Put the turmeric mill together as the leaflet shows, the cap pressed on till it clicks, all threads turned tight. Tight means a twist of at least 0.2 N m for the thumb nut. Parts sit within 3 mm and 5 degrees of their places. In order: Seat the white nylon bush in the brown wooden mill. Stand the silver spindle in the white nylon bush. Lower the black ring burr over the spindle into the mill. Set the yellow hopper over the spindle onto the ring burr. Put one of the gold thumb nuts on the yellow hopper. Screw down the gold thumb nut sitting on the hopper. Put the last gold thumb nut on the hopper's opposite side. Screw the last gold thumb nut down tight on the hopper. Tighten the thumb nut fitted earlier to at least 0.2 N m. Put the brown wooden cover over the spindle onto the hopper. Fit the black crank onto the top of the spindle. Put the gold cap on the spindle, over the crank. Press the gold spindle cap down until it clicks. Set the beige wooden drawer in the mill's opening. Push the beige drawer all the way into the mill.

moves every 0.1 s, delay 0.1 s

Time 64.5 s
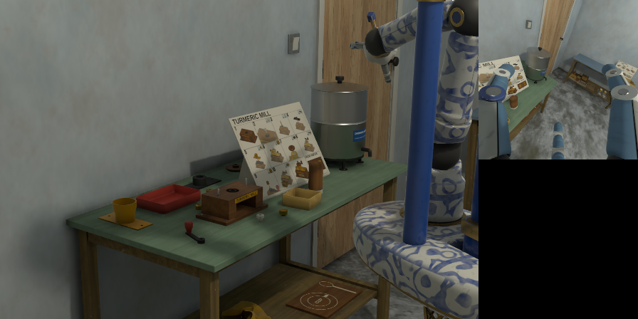C515 R600556757521521596595519475142t500418647i571541647m429541647e622521627

hold
B502499501
B506496504
B511492509
B517489514
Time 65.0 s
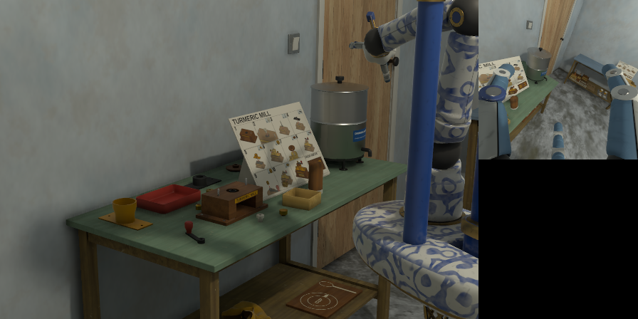C515 R599556758520521596595519476142t500418647i571541647m429541647e623521628

B523486517
B528482521
B533479525
B537477528
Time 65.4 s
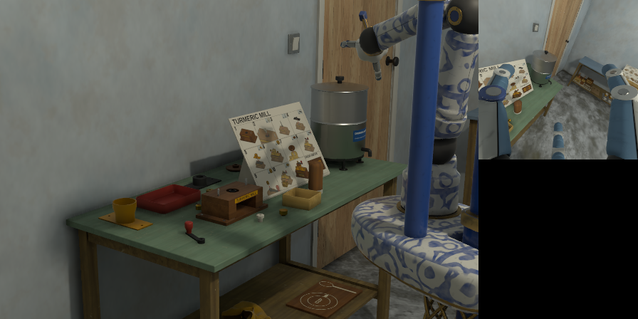C515 R594556770514521597596519481142t500418647i571541647m429541647e625521640

B541474531
B544472534
B547471536
B549470537
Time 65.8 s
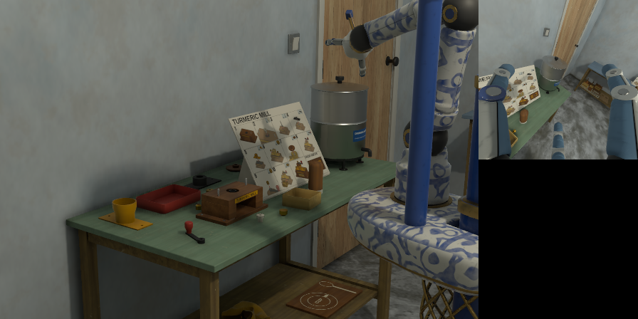C515 R584556788505521598598519491142t500418647i571541647m429541647e627521660

B550469537
B550469537
B551469538
B550469537
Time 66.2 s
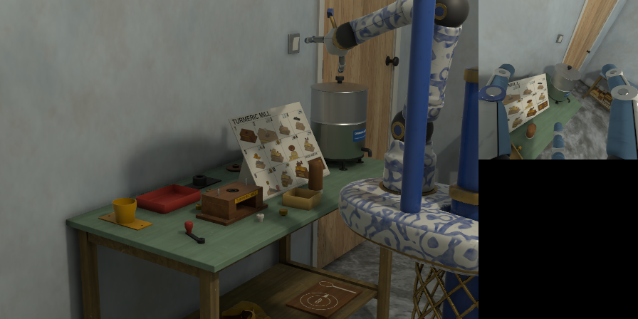C515 R570556808494521598598519502142t500418647i571541647m429541647e627521686

B547470536
B545472534
B543474532
B539476530
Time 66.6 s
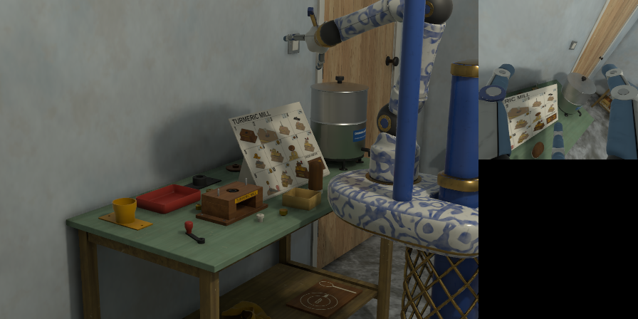C515 R554556826483521596597519513142t500418647i571541647m429541647e624521712

B535477527
B531480523
B526483520
B520487516
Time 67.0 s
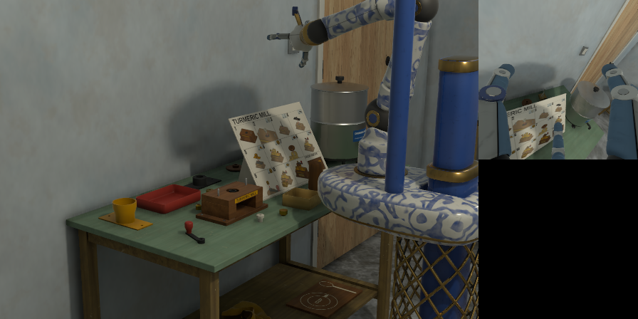C515 R541556838476521595596519520142t500418647i571541647m429541647e620521730

B515490512
B509494507
hold
hold
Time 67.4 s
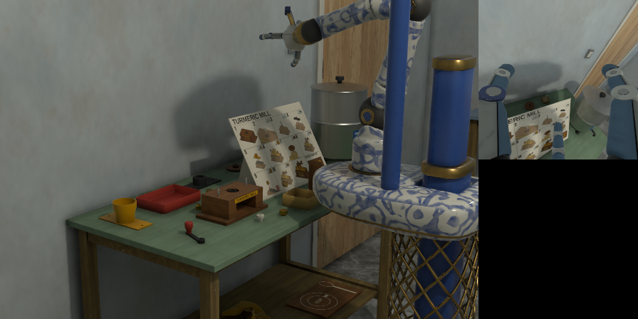C515 R536556842473521594595519523142t500418647i571541647m429541647e618521738

hold
hold
hold
B500497500
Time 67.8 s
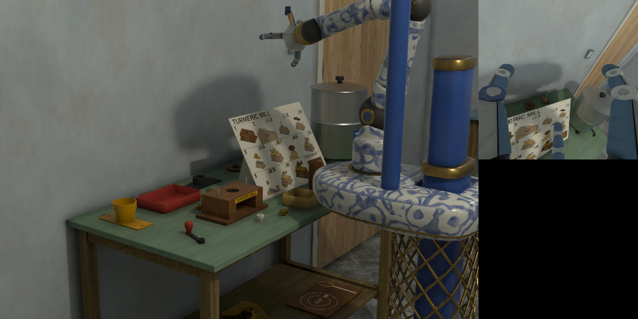C515 R536556841473521594595519523142t500418647i571541647m429541647e618521738

B500489500
B500479500
B501468500
B501459500
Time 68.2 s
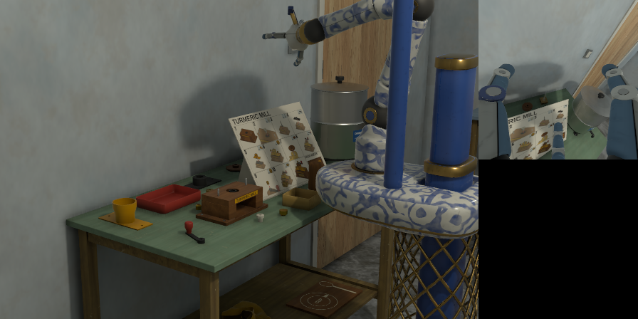C515 R540556846473521594595519523142t500418647i571541647m429541647e621521742

B501454500
B501451500
B501451500
B501454500
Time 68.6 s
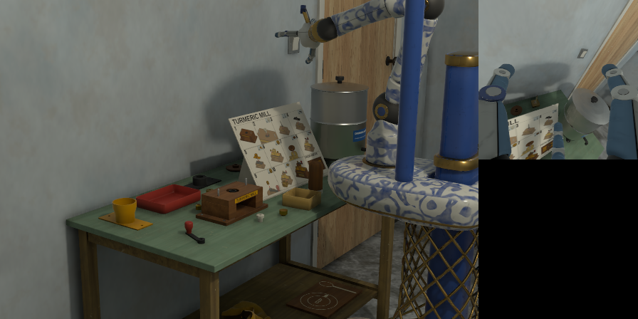C515 R552556863473521594595519523142t500418647i571541647m429541647e632521758

B500459500
B500467500
B500476500
B501488500
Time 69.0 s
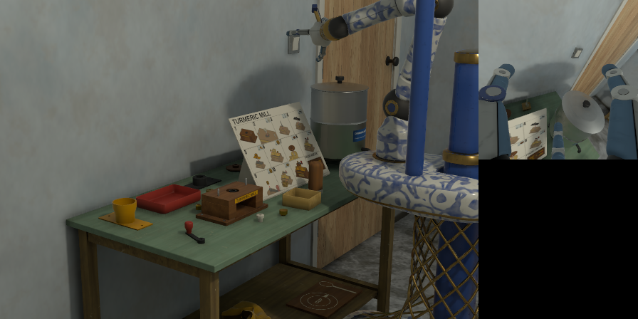C515 R562556877473521594595520523142t500418647i571541647m429541647e643521772

hold
hold
hold
hold
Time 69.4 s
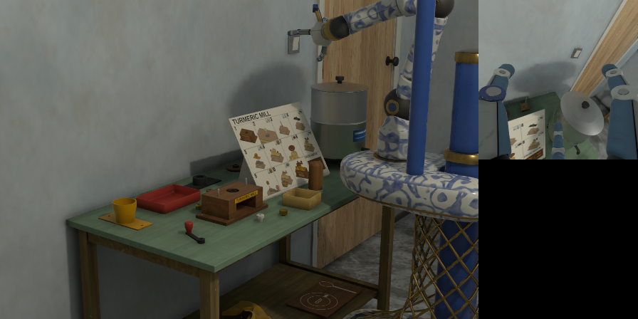C515 R563556878473521594595519523142t500418647i571541647m429541647e644521775

hold
hold
R498500500t500506500i495497500m505497500
R497500499t500512500i490494500m510494500
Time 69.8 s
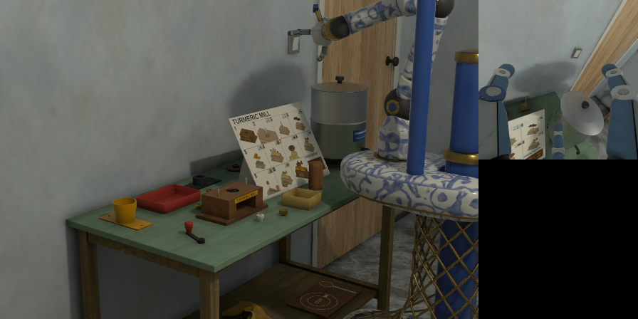C515 R563556878473521594595519523142t500418647i570541647m430541647e644521775

R497500499t500511500i490494500m510494500
Rt500509499i491495499m509495499
Rt500506500i491495500m509495500
Rt500505500i490495500m510495500
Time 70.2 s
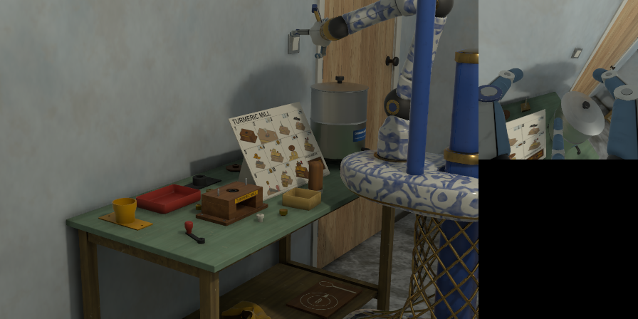C515 R562556878473521594595519523118t500433647i558533647m442533647e644521775

Rt500506500i490494500m510494500
R496501500500499500500t500507500i490494500m510494500
R483505498499494499500t500508500i490494500m510494500
R464513493497487498500t500508500i490494500m510494500
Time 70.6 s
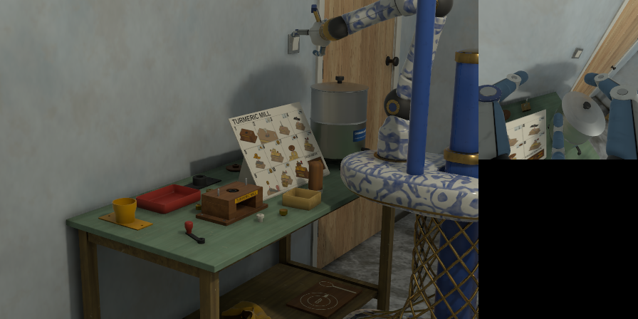C515 R560557878471521593595519525094t500440647i546526647m454526647e644521776

R445523486495480497500t500508500i490494500m510494500e485493524
R427535474493473494500t500508500i490494500m510494500e478492531
R416550458490466491500t500508500i489494500m511494500e468493534
R414565438487461488500t500511500i489494500m511494500e460496534
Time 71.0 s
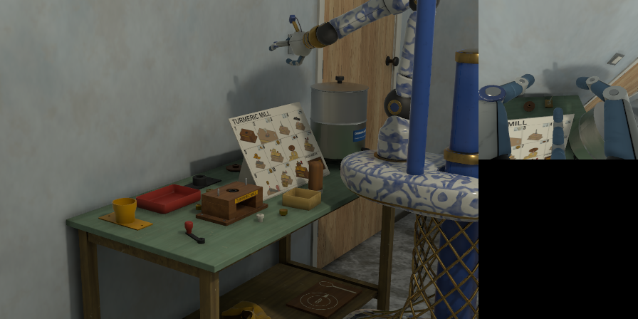C515 R533570869445532577583516553069t500451647i534519647m466519647e637518785

R421581417485458483500t500512500i490495500m509495500
R437592397484456477500t500512500i495497500m505497500
R459598378485453471500t500512500i497498500m503498500
R482590370490451468500t500503500i496497499m504497499e437515500
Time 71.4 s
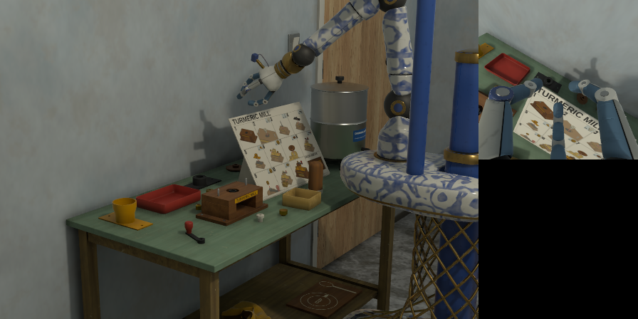C515 R502607829427564524542514590044t500465647i524514647m476514647e615518799

R501572377499452469500t500512496i482490492m518490492e445517485
R514555393506455473500t500504500i500500499m501500500e455518477
R520541413511460479500t500508498i494496497m506496497e466517473
R521531431513465484500t500499501i509505503m491505503e475516471
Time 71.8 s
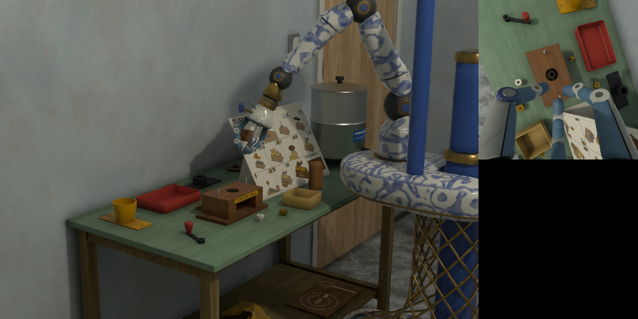C515 R504637778460590486481507598025t500474646i516509644m484509644e591525794

R519524448514471488500t500499501e481514472
R516518463513477491500
R512513475510483494500i503502501
R507507485507489497500
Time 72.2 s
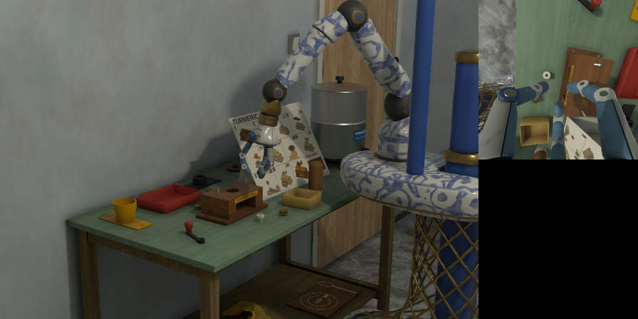C515 R512648758481598493443494582035t500474646i522512646m478513646e582531781

R503503493
R501500498501499499500
R500500500
R500500500500500500500
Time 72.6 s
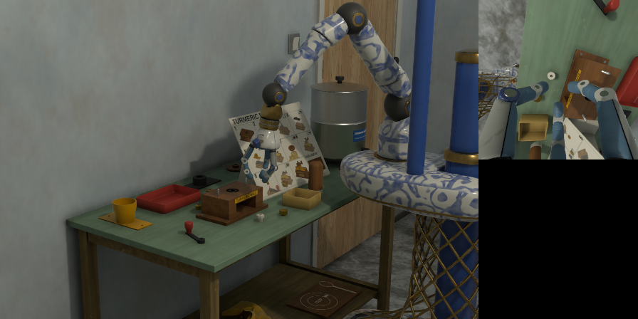C515 R513649755483599497438492578036t500474647i523513646m478513646e581533777

hold
R500503501
R500510501
R500522500501500498500
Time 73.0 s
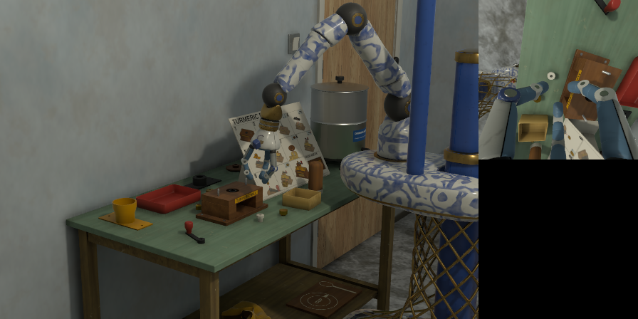C515 R514650755483599497438492578036t500474647i523513646m478513646e581533777

R500534500502500496500
R499538500502500496500
R499535500502500496500
R500527500502499497500
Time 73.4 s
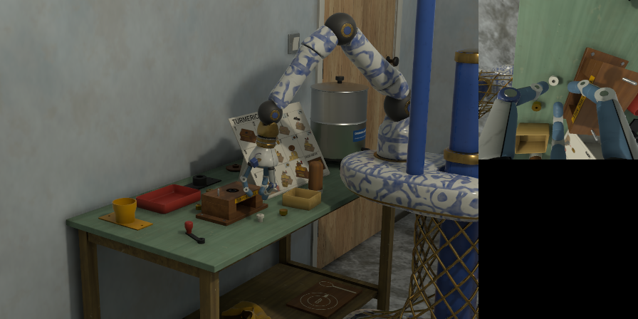C515 R513665755489599499437493578036t500474647i523513646m478513646e573540774

R500517500
R501509500500500500500
hold
hold
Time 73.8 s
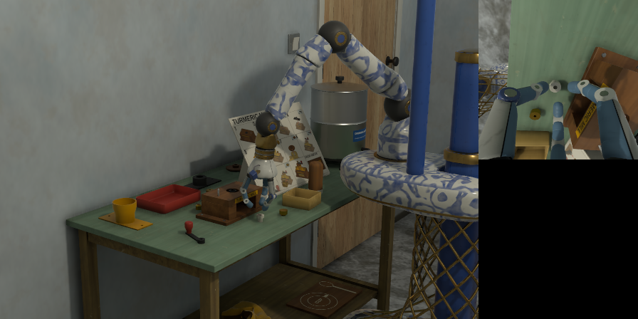C515 R514672755491600501437494577036t500474647i523513646m478513646e568546771

hold
R500500500
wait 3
R501504502
R502510503
R503516503
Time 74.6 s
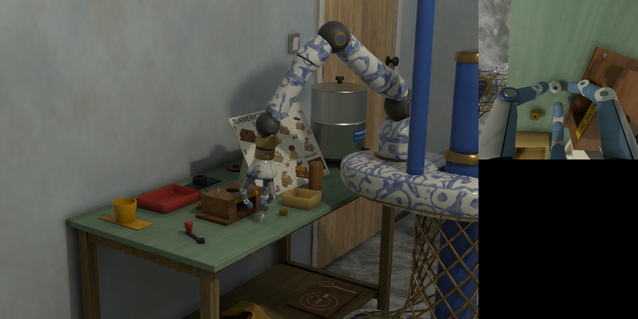C515 R514672755491600501437494577036t500474647i523513646m478513646e568546771

R503519503500501499500
R502515503
R501509501500500500500
hold
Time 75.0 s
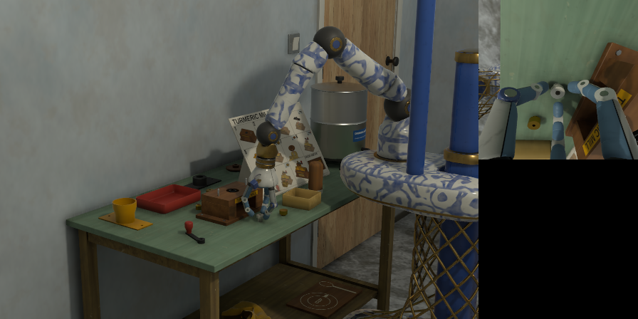C515 R515679756492600501437494578036t500474647i523513646m478513646e564550771

hold
hold
Rt500505500i497498500m504498500
hold
Rt500505500i496498500
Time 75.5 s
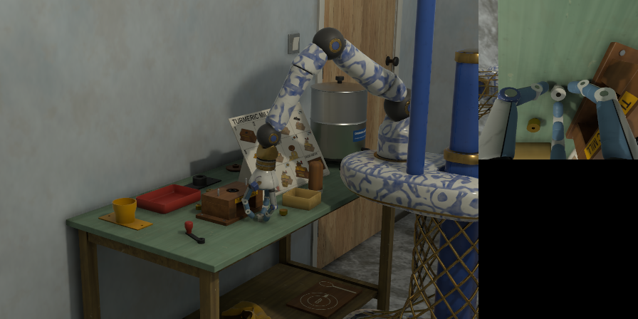C515 R515680756492600501437494578035t500475647i522513646m478513646e564551770

Rt500505500i496498500m504498500
Rt500505500
Rt500505500i496498500m504498500
Rt500505500i496498500m504498500
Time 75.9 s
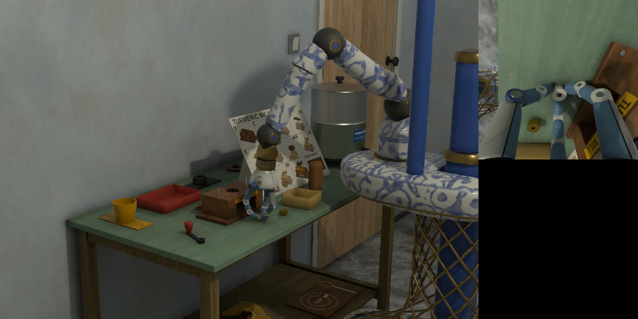C515 R515680756492600501437494578023t500482647i518510646m483510646e564551770

Rt500500499i501500500m501499500
Rt500504498i495496497m506496497
Rt500509495i488493493m512493493
Rt500511495i486492493m513492493
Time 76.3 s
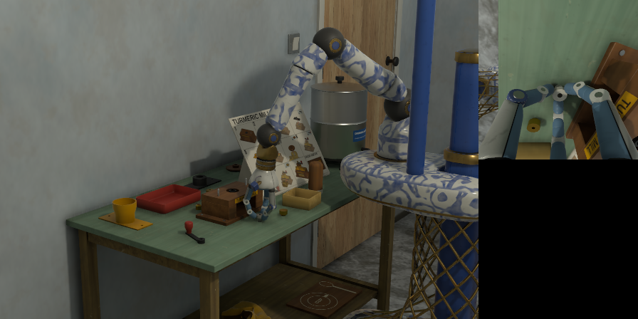C515 R515680756492600501437494578020t500484646i517510646m484509647e564551770

hold
Rm512494494
hold
hold
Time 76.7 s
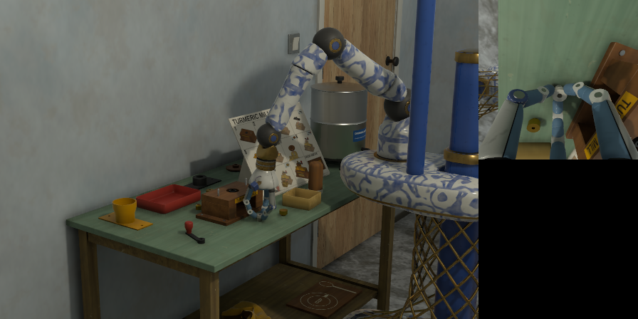C515 R515680756492600501437494578017t500485646i516509646m485508646e564551770

R500493500
R499484501500500501500
R497472505499500505500
R495462509497500508500
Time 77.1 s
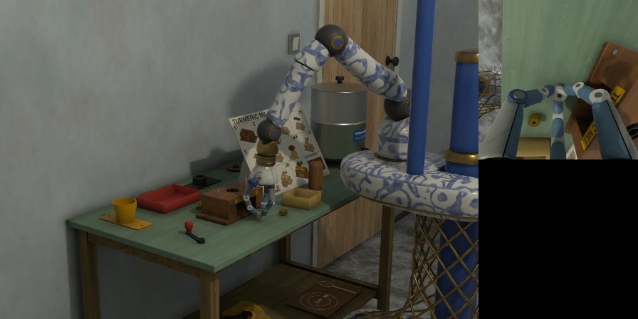C515 R514676757490599500437493577018t500485646i516509646m485508646e566549771

R491458513497500509500
R485460517498500509500
R479465521499500508500t500510495i487492493m513495493
R476471524500500506500
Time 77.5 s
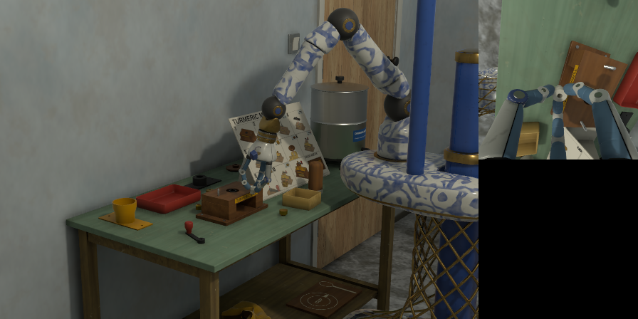C515 R509658763476597497438488578017t500485646i516509646m485508646e575537778

R473483527501500505500
R473497527501500504500
R477509523501500503500
R484515516
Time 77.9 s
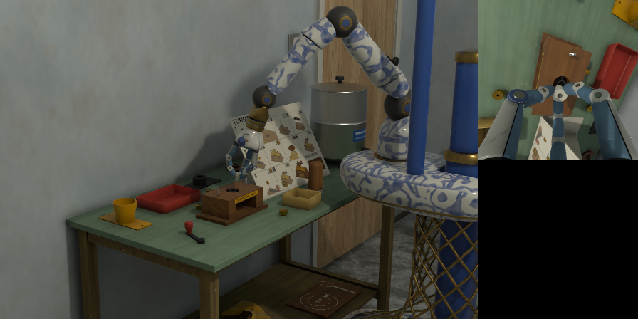C515 R497653775470595497439483578017t500485646i516509646m486508645e575536785

R493515507500500502500t500511495i484491492m514494493
R498511502
R500506500
R500502500i484491491
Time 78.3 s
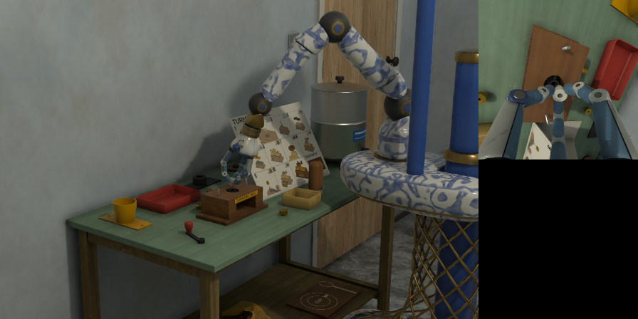C515 R494658777468595497440482578017t500485646i516509646m486508645e570540786

hold
hold
hold
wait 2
R502504499500501499500
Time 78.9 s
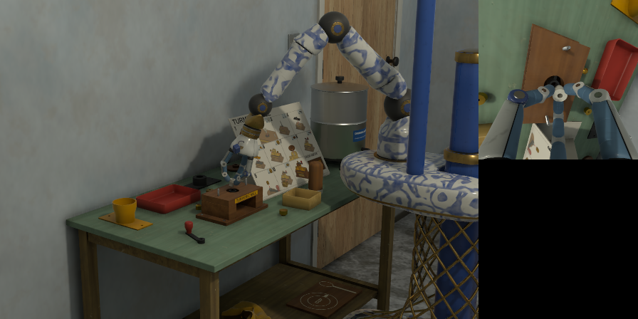C515 R494659777468595497440481578017t500485646i516509646m486508645e570540786

R503508498499501498500
R501508498
R500504500
R500502500
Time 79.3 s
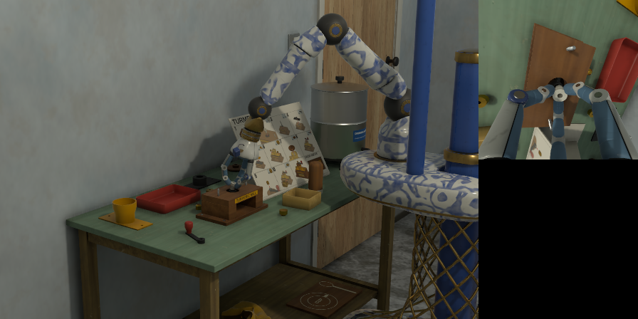C515 R495661777469595497440483578017t500485646i516509646m486508645e568542786

R501502500
hold
R502501500
R502500501
